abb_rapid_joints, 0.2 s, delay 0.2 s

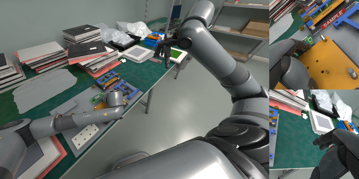R joints 25 71 3 133 67 -97 46, 504 -291 334, 0 0 -100, 100 0 0, 96, tips 17 -13 122, 29 106 123, 6 107 125, -18 107 121. L joints 54 37 -80 117 25 -102 120, 492 26 55, 2 -3 -100, -86 -50 -1, 96, tips 20 25 116, 30 -118 117, 6 -112 120, -19 -114 117. Torso joints 594. Base. Camera 125 -23 596, 63 -19 -75, -29 -96 0
T_ROB_R: MoveAbsJ [24.8,71.0,3.2,132.8,67.0,-96.9,45.5], vmax, fine, tool0;
T_ROB_R: g_MoveTo 96.0;
T_ROB_R: Set_thumb [16.8,-12.7,121.9];
T_ROB_R: Set_index [29.1,106.0,123.5];
T_ROB_R: Set_middle [5.6,107.0,124.6];
T_ROB_R: Set_ring [-18.0,106.8,121.1];
T_ROB_L: MoveAbsJ [54.4,37.1,-80.3,117.2,25.0,-102.3,120.0], vmax, fine, tool0;
T_ROB_L: g_MoveTo 96.0;
T_ROB_L: Set_thumb [19.6,25.2,116.1];
T_ROB_L: Set_index [30.4,-118.1,116.7];
T_ROB_L: Set_middle [5.6,-112.4,119.7];
T_ROB_L: Set_ring [-18.7,-114.0,116.8];
Set_torso [594.2];
Set_base [0.0,0.0,0.0];

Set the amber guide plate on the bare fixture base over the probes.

T_ROB_L: MoveAbsJ [54.4,37.0,-81.9,116.5,23.9,-101.0,121.3], vmax, fine, tool0;
T_ROB_L: Set_thumb [19.3,21.4,117.9];
T_ROB_L: Set_index [30.4,-114.7,118.9];
T_ROB_L: Set_middle [5.6,-112.4,119.8];
T_ROB_L: Set_ring [-18.8,-112.0,117.9];
